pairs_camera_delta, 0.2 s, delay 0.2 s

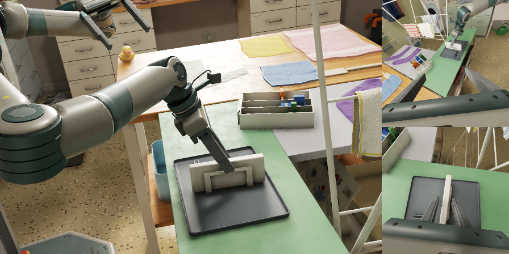R 82 81 983, 52 73 45, 11 47 -88, 40. L -187 -271 1235, 63 75 -21, -73 48 -48, 128. Camera 627, -11 -87 -48

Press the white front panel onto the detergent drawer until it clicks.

R: position x=-1 y=-1 z=-1 grip=-40 | L: position x=+0 y=+0 z=+0 rotation rx=+0.0 ry=+0.0 rz=-0.1
